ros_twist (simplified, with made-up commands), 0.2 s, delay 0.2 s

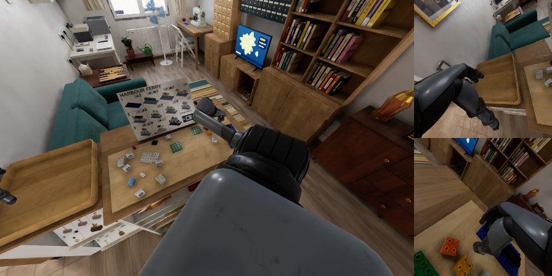R 389 -648 75, 1 0 -100, -32 -95 0, 46, tips 17 16 123, 26 78 125, 6 78 125, -13 40 66. L 597 107 362, 0 0 -100, -100 0 0, 96, tips 17 13 122, 29 -106 123, 6 -107 125, -18 -107 121. Base. Head -58 51. Camera 91 -65 707, 34 -53 -78, -85 -53 0

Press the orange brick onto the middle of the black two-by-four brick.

right_twist: {linear: {x: 0.092, y: 0.048, z: -0.013}, angular: {x: 0.02, y: -0.02, z: 0.43}}
right_gripper: {position: 0.046}
right_thumb: {thumb_x: 0.000, thumb_y: 0.000, thumb_z: 0.000}
right_index: {index_x: 0.000, index_y: 0.000, index_z: 0.000}
right_middle: {middle_x: 0.000, middle_y: 0.000, middle_z: 0.000}
right_ring: {ring_x: 0.000, ring_y: 0.000, ring_z: 0.000}
left_twist: {linear: {x: 0.000, y: 0.000, z: 0.000}, angular: {x: 0.00, y: 0.00, z: 0.00}}
left_gripper: {position: 0.096}
left_thumb: {thumb_x: 0.000, thumb_y: 0.000, thumb_z: 0.000}
left_index: {index_x: 0.000, index_y: 0.000, index_z: 0.000}
left_middle: {middle_x: 0.000, middle_y: 0.000, middle_z: 0.000}
left_ring: {ring_x: 0.000, ring_y: 0.000, ring_z: 0.000}
cmd_vel: {linear: {x: 0.000, y: 0.000}, angular: {z: 0.00}}
head: {pan: 0.00, tilt: 0.00}
